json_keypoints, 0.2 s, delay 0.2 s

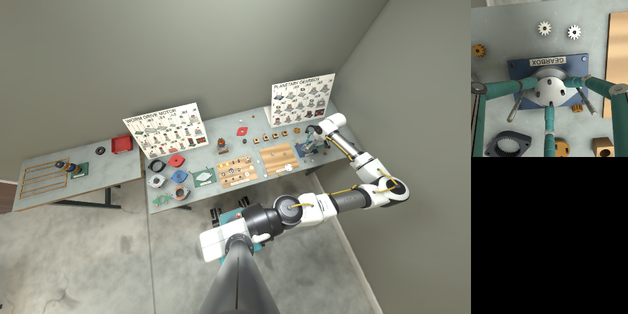R 342 -639 42, 0 2 -100, 62 79 1, 43, tips 0 -26 199, 24 16 199, -25 15 199. Base. Camera 85 -31 1009, 34 -11 -93, -33 -94 -1
{"arm": {"points": [342.3, -640.9, 161.8, 322.5, -663.9, 41.5, 361.7, -614.0, 42.2], "thumb": [0.0, -26.3, 198.9], "index": [23.8, 16.1, 199.3], "middle": [-25.3, 14.8, 199.4]}, "base": [0.0, 0.0, 0.000]}

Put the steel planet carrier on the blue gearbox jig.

{"arm": {"points": [342.4, -640.6, 160.1, 322.0, -664.6, 39.8, 362.6, -612.8, 40.5], "thumb": [0.0, -27.4, 199.0], "index": [25.3, 17.2, 199.4], "middle": [-26.2, 14.7, 199.4]}, "base": [0.0, 0.1, 0.000]}
